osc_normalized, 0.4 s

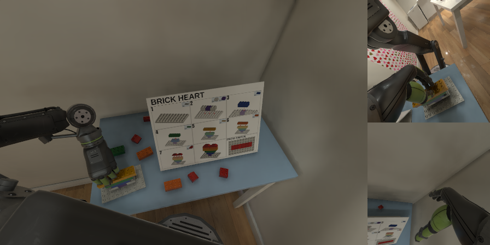R 585 -109 550, 0 0 -100, 100 0 0, 96, tips 15 -12 123, 21 106 124, 4 106 125, -13 107 122, -28 104 102. L 206 315 102, 0 0 -100, 80 60 -1, 5, tips 15 -37 125, 24 -57 126, 6 -57 126, -10 -40 66, -22 -39 60. Base. Camera 94 20 650, 58 15 -80, 25 -97 0

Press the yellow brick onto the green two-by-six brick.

[0.000, 0.001, 0.000, 0.000, 0.000, 0.000, -1.00, 0.000, 0.000, 0.000, 0.000, 0.000, 0.000, 0.000, 0.000, 0.000, 0.000, 0.000, 0.000, 0.000, 0.000, 0.000, 0.055, -0.069, 0.022, 0.000, 0.000, 0.000, 0.87, 0.000, 0.000, 0.000, 0.000, 0.000, 0.000, 0.000, 0.000, 0.000, 0.000, 0.000, 0.000, 0.000, 0.000, 0.000, 0.000, 0.000, 0.000]
